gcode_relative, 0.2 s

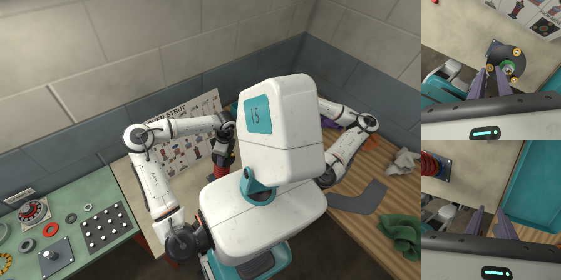R 371 -350 1027, 0 0 -100, 36 -93 0, 36. L 330 -34 1038, -1 0 -100, 72 -69 -1, 25. Base. Camera -102 238 1856, 54 -27 -80, -42 -91 2

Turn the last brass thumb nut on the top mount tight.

T2 G91 G1 X-0.3 Y0.3 Z-7.5 A-0.1 B0.0 C1.2 S24.7
